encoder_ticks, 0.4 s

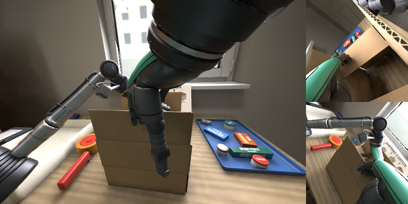R joints 131 27 -61 119 89 -97 66, 391 39 271, 5 4 -100, 87 49 6, 96, tips 15 -9 124, 21 103 125, 4 103 126, -12 104 122, -28 103 103. L joints 98 31 -46 89 91 -91 -34, 585 69 178, 17 1 -99, -8 100 -1, 96, tips 14 36 107, 21 -129 108, 4 -129 109, -13 -130 106, -30 -123 85. Torso joints 97. Base. Head 6 -1. Camera 250 9 380, 94 10 -33, 10 -99 -3
3542,2351,1352,3404,3060,950,2797,96,15,-9,124,21,103,125,4,103,126,-12,104,122,-28,103,103,3166,2406,1525,3063,3087,1011,1660,96,14,36,107,21,-129,108,4,-129,109,-13,-130,106,-30,-123,85,97,0,0,2048,2115,2042

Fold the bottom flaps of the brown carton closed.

3512,2358,1331,3360,3020,975,2735,96,15,-8,124,21,103,125,5,103,125,-12,104,122,-28,102,104,3161,2407,1524,3062,3086,1013,1656,96,16,36,108,21,-128,108,4,-130,109,-12,-129,106,-31,-124,84,96,0,0,2048,2115,2042
